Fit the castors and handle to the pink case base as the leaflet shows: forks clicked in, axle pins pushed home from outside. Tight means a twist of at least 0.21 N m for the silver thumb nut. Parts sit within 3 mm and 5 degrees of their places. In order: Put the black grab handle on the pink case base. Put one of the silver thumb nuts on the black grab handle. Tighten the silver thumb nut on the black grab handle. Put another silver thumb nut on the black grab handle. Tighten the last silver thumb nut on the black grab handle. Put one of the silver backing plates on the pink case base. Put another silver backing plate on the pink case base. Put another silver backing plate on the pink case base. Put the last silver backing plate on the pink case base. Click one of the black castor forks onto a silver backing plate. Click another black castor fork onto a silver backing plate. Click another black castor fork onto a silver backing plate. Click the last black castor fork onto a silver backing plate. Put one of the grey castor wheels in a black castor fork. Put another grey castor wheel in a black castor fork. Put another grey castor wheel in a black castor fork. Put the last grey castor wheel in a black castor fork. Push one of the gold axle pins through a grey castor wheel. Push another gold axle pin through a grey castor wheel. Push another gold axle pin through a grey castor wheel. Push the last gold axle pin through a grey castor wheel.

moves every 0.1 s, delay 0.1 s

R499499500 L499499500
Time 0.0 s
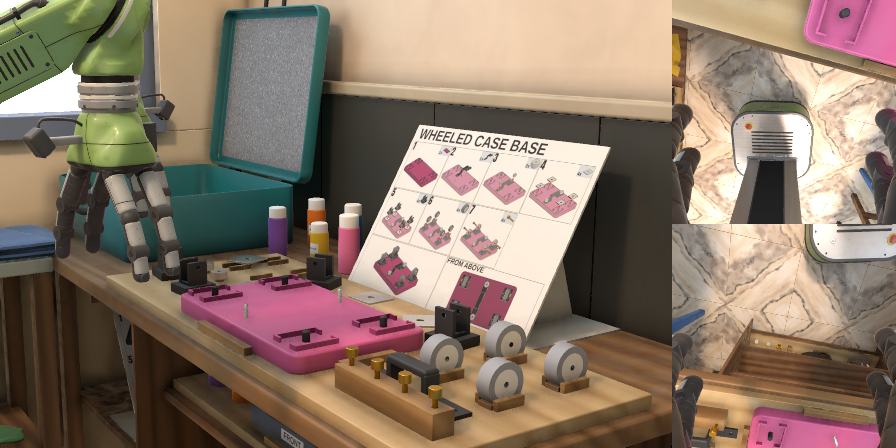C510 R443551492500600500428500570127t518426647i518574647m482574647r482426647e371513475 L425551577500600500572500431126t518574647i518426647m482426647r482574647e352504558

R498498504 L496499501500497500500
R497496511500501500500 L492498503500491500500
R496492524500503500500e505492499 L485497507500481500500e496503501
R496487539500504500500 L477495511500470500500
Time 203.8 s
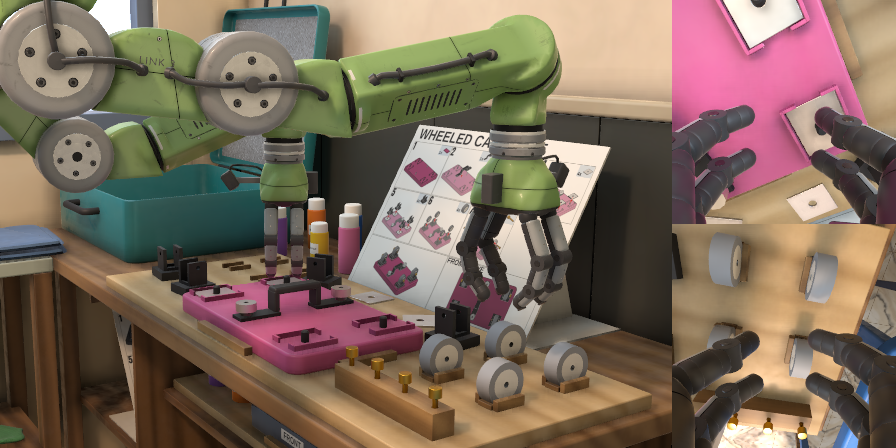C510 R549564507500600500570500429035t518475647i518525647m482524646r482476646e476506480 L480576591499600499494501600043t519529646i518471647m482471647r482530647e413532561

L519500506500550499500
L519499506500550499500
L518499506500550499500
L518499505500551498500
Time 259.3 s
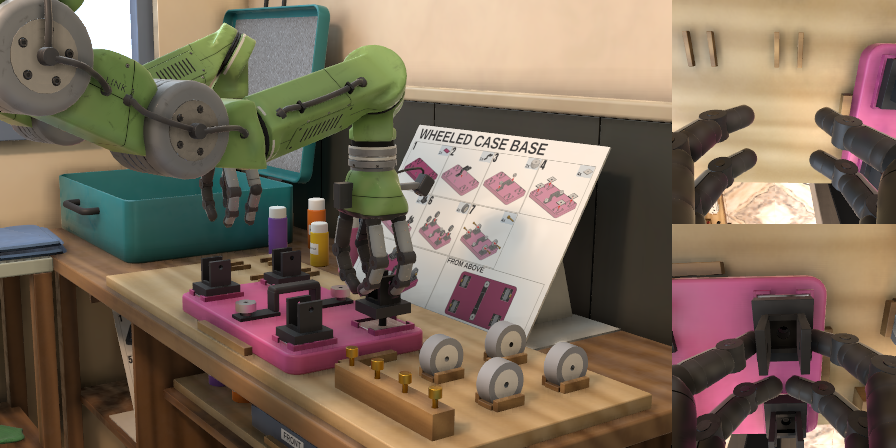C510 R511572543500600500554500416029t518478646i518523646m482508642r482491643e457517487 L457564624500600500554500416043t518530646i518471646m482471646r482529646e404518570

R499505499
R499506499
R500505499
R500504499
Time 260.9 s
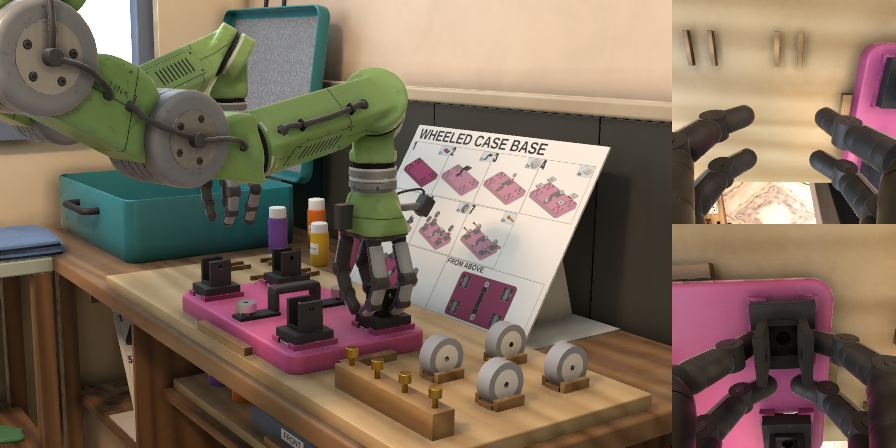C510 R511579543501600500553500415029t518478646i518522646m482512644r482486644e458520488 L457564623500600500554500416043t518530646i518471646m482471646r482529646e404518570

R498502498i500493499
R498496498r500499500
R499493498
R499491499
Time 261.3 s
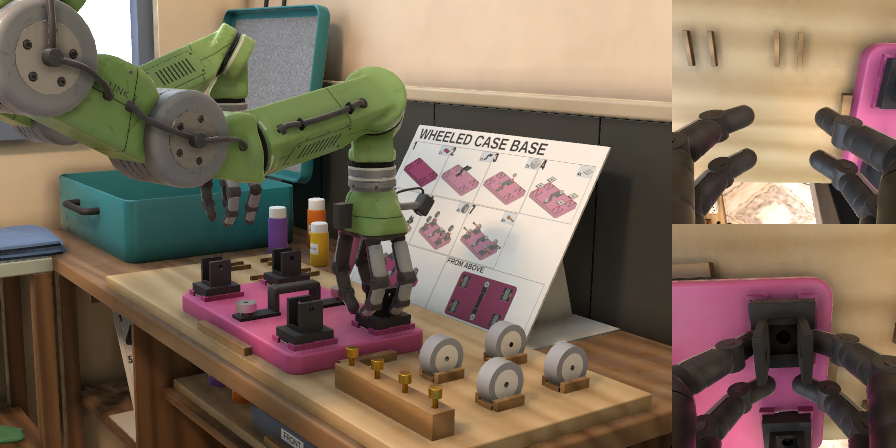C510 R511578543500600499553499415030t518477646i518523646m482514644r482485645e457520488 L457564624500600500554500416043t518530646i518471646m482471646r482529646e404518570

R499493499
Le501494501
hold
hold
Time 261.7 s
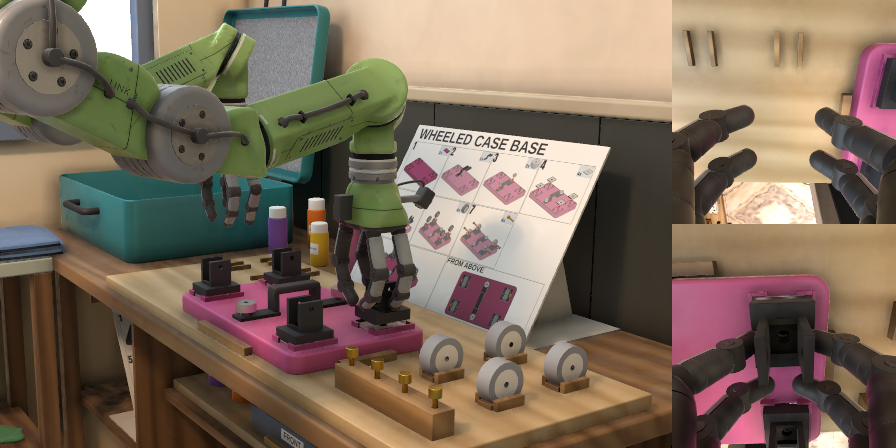C510 R511576543500600499553499415030t518478646i518523646m482514644r482485645e458519488 L457564623500600500554500416043t518530646i518471646m482471646r482529646e404518570

hold
hold
R499499499
hold
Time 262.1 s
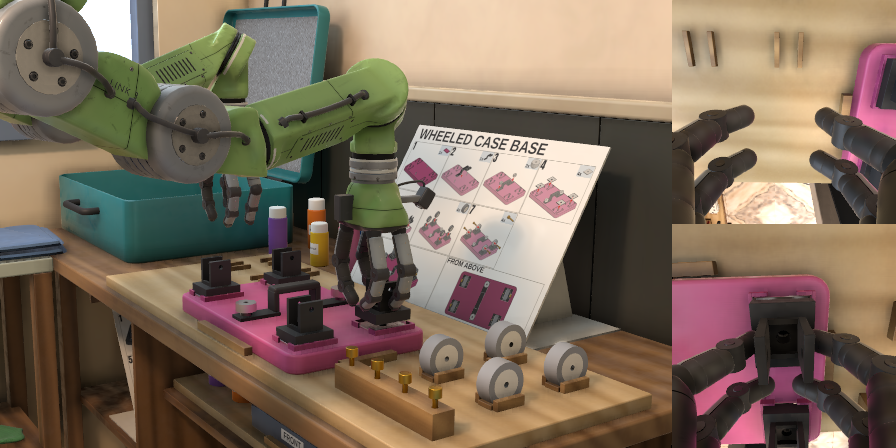C510 R511576543500600499553499415030t518478646i518523646m482514644r482485645e458519488 L457564624500600500554500416043t518530646i518471646m482471646r482529646e404517570

hold
R499501499
R500502499
R500503499
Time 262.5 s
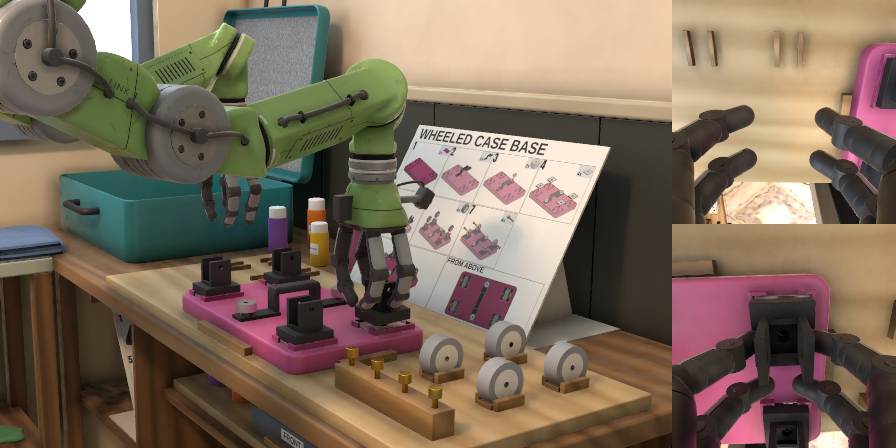C510 R511576543500600499553499415030t518478646i518523646m482514644r482485645e458519488 L457564624500600500554500416043t518530646i518471646m482471646r482529646e404517570

R499503499
R499503499
R499504499
R499506499
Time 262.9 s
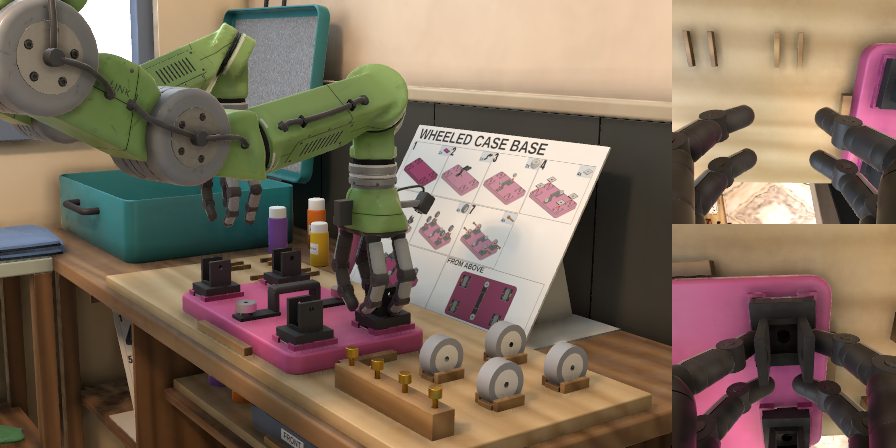C510 R511578543500600499553499415030t518478646i518523646m482514644r482485645e457519488 L457564624500600500554500416043t518530646i518471646m482471646r482529646e404517570

R499509499
R499510499
R499510498
R499510498
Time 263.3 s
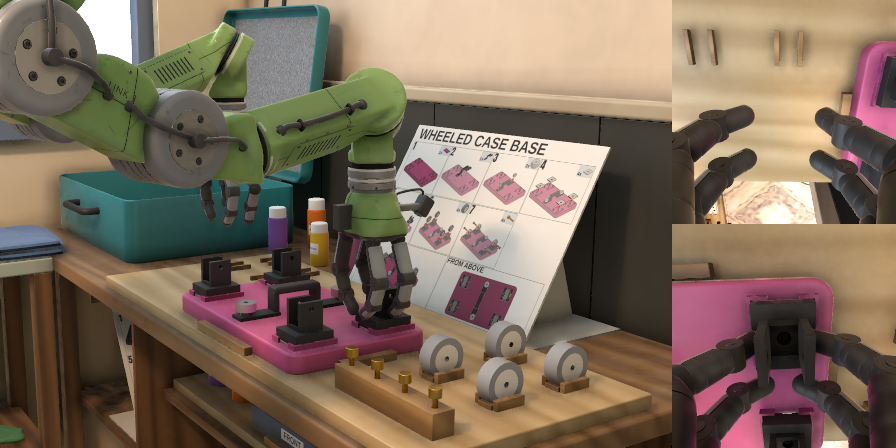C510 R511579543501600500553499415030t518478646i518523646m482514644r482485645e457520488 L456564623500600500554500416043t518530646i518471646m482471646r482529646e404517570

R499509498
R498503498 L501500500
R498496498
R499492498
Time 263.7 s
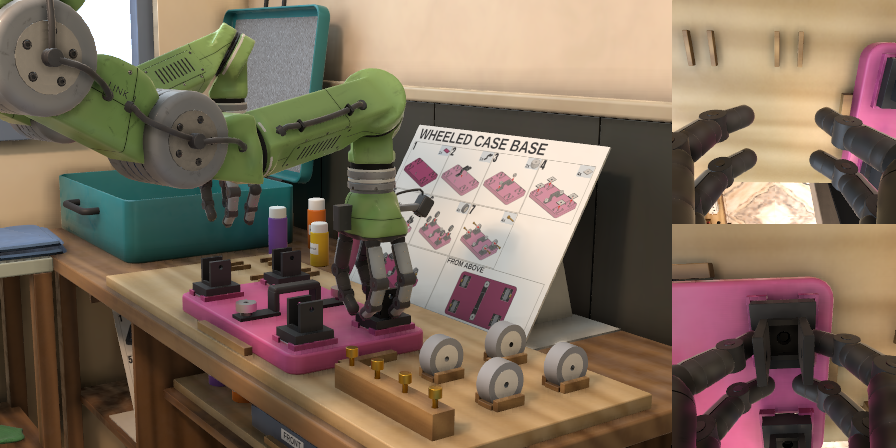C510 R511579543501600499553499415030t518478646i518523646m482514644r482485645e457520488 L457564624500600500554500416043t518530646i518471646m482471646r482529646e404517570

R499489498
hold
hold
hold
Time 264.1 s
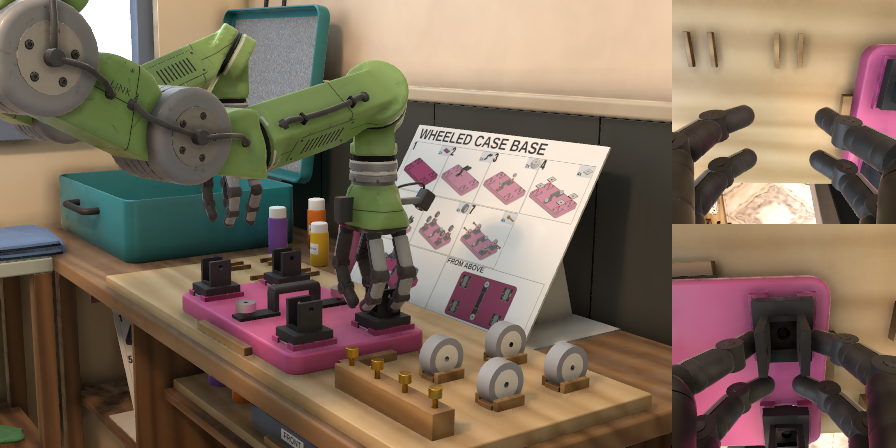C510 R511576543500600499553499415030t518477647i518523647m482514644r482485645e457519488 L457564624500600500554500416043t518530646i518471646m482471646r482529646e404517570

hold
Rt500505499i500494498
Rt500502499i500498499
R499499499t500499500i500501500
R499498499t500499500i500501500m500502500r500498500
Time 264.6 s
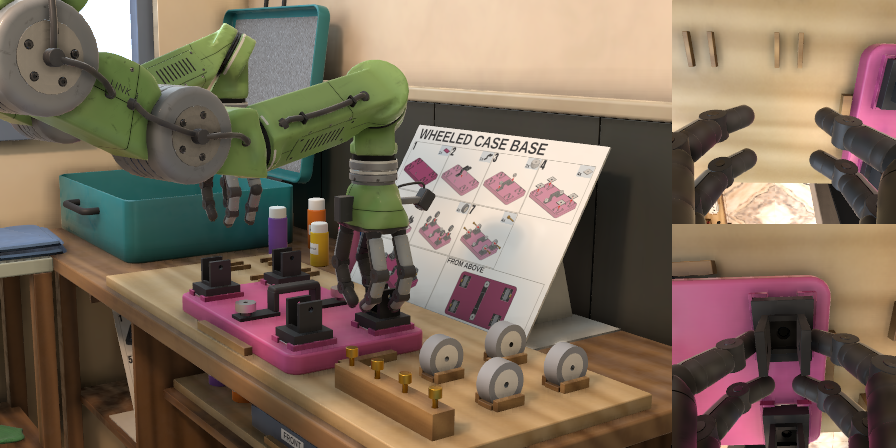C510 R511576543499600499553499415030t518477647i518523647m482514644r482485645e458519488 L457564624500600500554500416043t518530646i518471646m482471646r482529646e404517570

R499494499t500498500i500502500m500503500r500497500
R499488499t500497500i500502500m500503500r500497500
R499479499t500495500i500505500m500507501r500493501
R500473497m500511502r500491502
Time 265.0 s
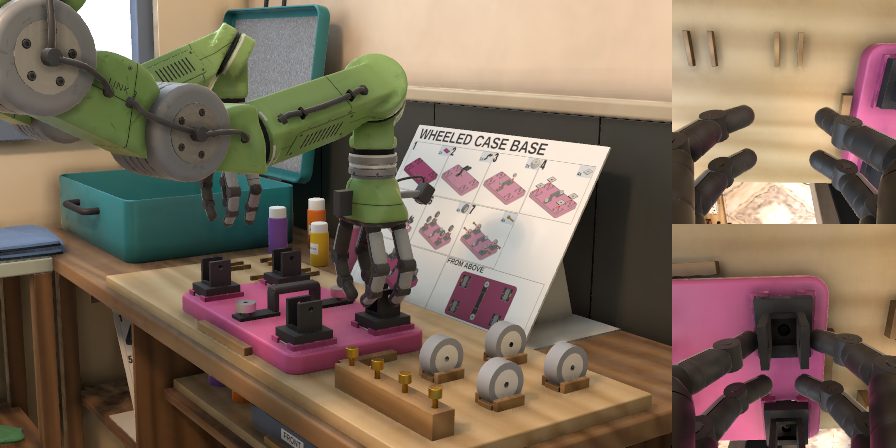C510 R511574543500600499553499415035t518475647i518526647m482516644r482482645e458518488 L457564624500600500554500416043t518530646i518471646m482471646r482529646e404517570

R504472490i500502500m500510502r500491502
R510478480m500507501r500494501
R517492466m500504500
R524506454500499500500r500498500
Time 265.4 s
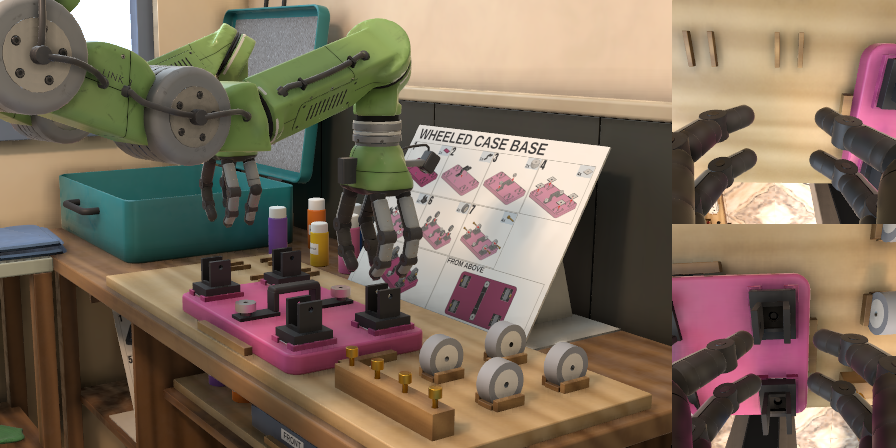C510 R512564540500600499553499415043t518471647i518529647m482526646r482474646e458514486 L457564624500600500554500416043t518530646i518471646m482471646r482529646e404517570

R526514448
R525514450500499500500
R519511463500499500500
R511507477
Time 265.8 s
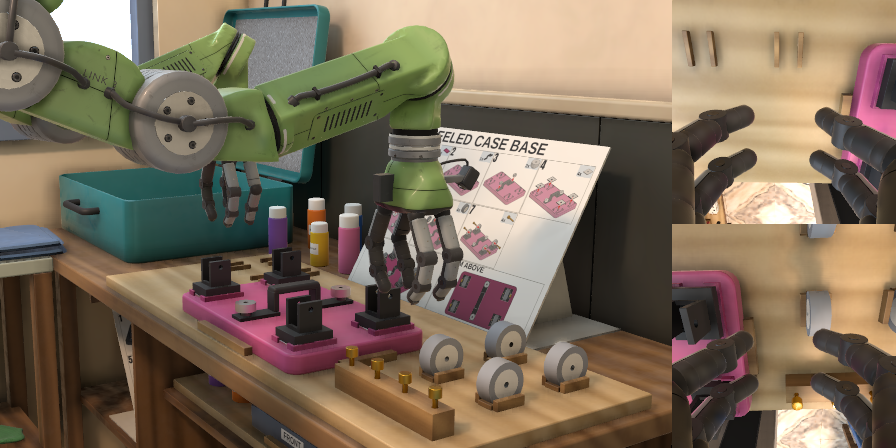C510 R524567520500600500554500416043t518471647i518529647m482529646r482471647e459515479 L457564623500600500554500416043t518530646i518471646m482471646r482529646e404517570

R505503489
hold
hold
hold
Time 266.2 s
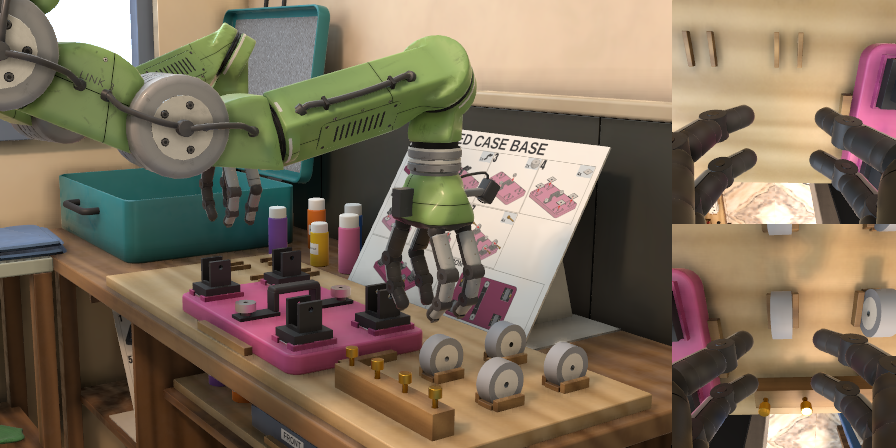C510 R527569514499600500554500416043t518471647i518529647m482529646r482471647e459516478 L457564624500600500554500416043t518530646i518471646m482471646r482529646e404517570

R499507500t500504500i500497500m500498501r500503500
R499515501t500506500i500494500m500496501r500505500
R499522501m500496500r500505500
R499523500t500503499i500497499m500497499
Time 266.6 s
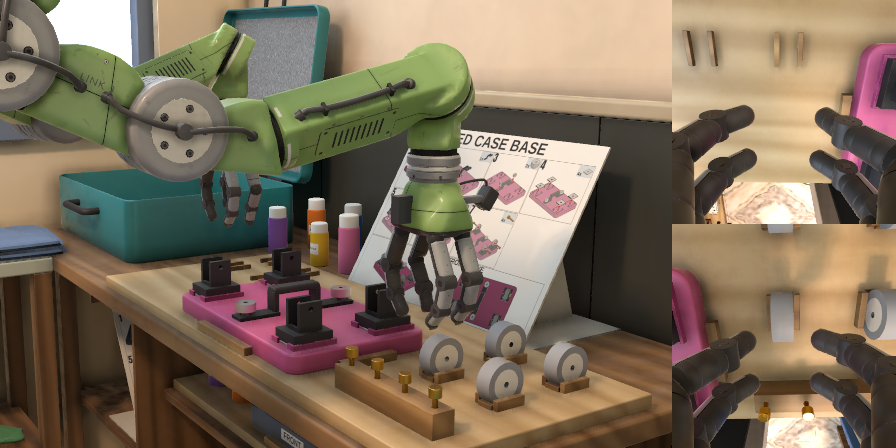C510 R527572514499600500554500416037t518474647i518526647m482527647r482474647e459517478 L457564624500600500554500416043t518530646i518471646m482471646r482529646e404517570

R499518500t500506498i500492498m500492498r500507498
R499511499t500501500i500499500m500498500r500501500
hold
Ri500503501
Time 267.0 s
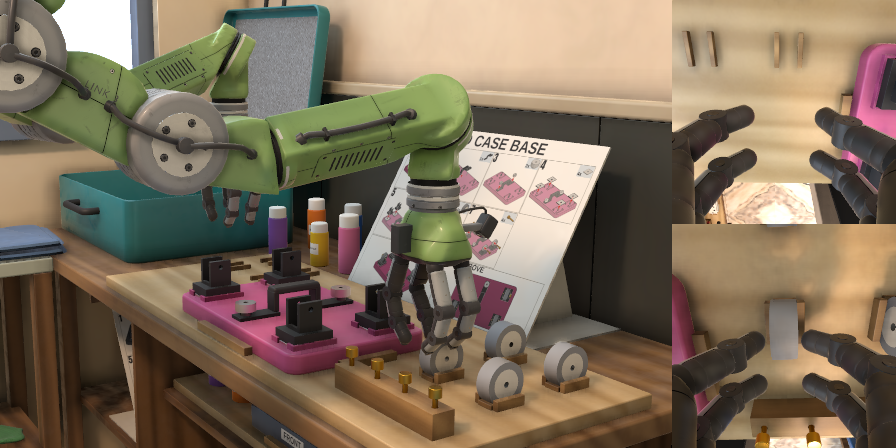C510 R527580514499600500554500416025t518480646i518520646m482521646r482479646e459520478 L457564624500600500554500416043t518530646i518471646m482471646r482529646e404517570

R499499500500499499500t500499500
Rt500499500
hold
Rt500503500i500497500m500498500r500502500
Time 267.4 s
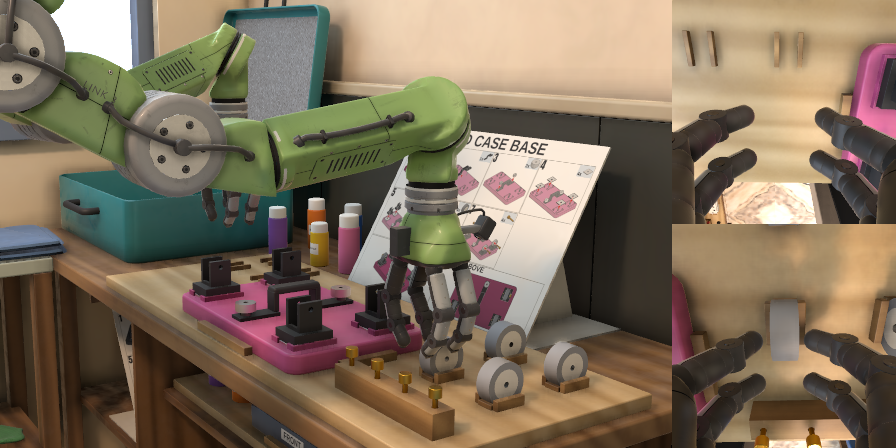C510 R527580514500600500555500416029t518478647i518523647m482522646r482478646e459520478 L457564624500600500554500416043t518530646i518471646m482471646r482529646e404517570

Rt500505500i500495500m500496500r500505500
Rt500505500i500495500m500495500
Rt500505500i500495500m500496500r500505500
Rt500505500i500495500m500495500r500505500
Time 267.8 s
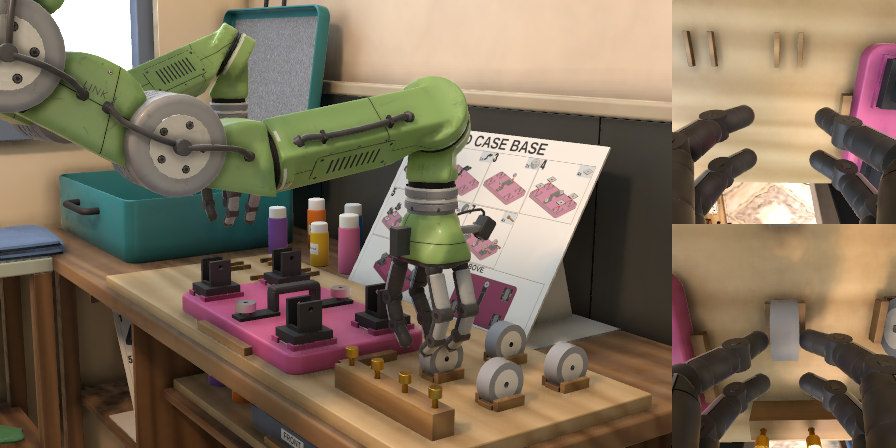C510 R527580514500600500555500416021t518482647i518518647m482519646r482482646e459520478 L457564624500600500554500416043t518530646i518471646m482471646r482529646e404517570

Ri500499500m500495500r500504500
Rt500503498i500493497m500495498r500505498
Rt500507497i500486495m500491496r500510496
R499499499t500510495i500482492m500487494r500513494
